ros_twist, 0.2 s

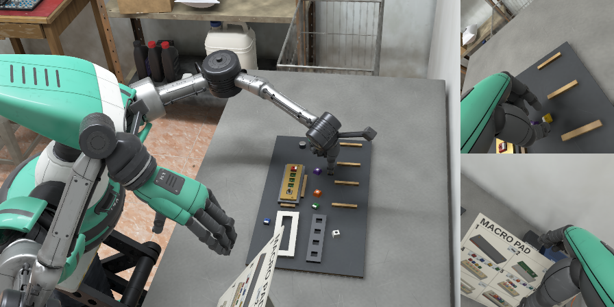R 469 -279 387, 0 0 -100, 100 0 0, 96, tips 15 -12 123, 21 106 124, 4 106 125, -13 107 122, -28 104 102. L 615 287 42, 1 0 -100, 11 -99 0, 10, tips 15 -29 125, 16 -65 126, 7 -43 74, -10 -40 66, -21 -39 59. Base. Camera 743 -859 1077, -25 72 -65, 97 24 -10

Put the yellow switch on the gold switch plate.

right_twist: {linear: {x: 0.000, y: 0.000, z: 0.000}, angular: {x: 0.00, y: 0.00, z: 0.00}}
right_gripper: {position: 0.096}
right_thumb: {thumb_x: 0.000, thumb_y: 0.000, thumb_z: 0.000}
right_index: {index_x: 0.000, index_y: 0.000, index_z: 0.000}
right_middle: {middle_x: 0.000, middle_y: 0.000, middle_z: 0.000}
right_ring: {ring_x: 0.000, ring_y: 0.000, ring_z: 0.000}
right_little: {little_x: 0.000, little_y: 0.000, little_z: 0.000}
left_twist: {linear: {x: 0.001, y: 0.001, z: -0.055}, angular: {x: 0.00, y: 0.00, z: 0.00}}
left_gripper: {position: 0.009}
left_thumb: {thumb_x: 0.000, thumb_y: 0.000, thumb_z: 0.000}
left_index: {index_x: 0.000, index_y: 0.000, index_z: 0.000}
left_middle: {middle_x: 0.000, middle_y: 0.000, middle_z: 0.000}
left_ring: {ring_x: 0.000, ring_y: 0.000, ring_z: 0.000}
left_little: {little_x: 0.000, little_y: 0.000, little_z: 0.000}
cmd_vel: {linear: {x: 0.000, y: 0.000}, angular: {z: 0.00}}
